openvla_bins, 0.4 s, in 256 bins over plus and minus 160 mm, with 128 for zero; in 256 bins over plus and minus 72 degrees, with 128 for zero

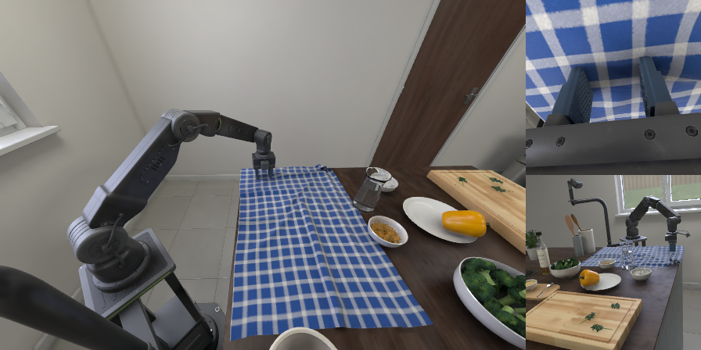R 3 -1 809, 0 81 59, 99 -9 12, 50. Camera 492, 0 -81 -59

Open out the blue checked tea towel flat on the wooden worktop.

107 132 124 129 125 125 135
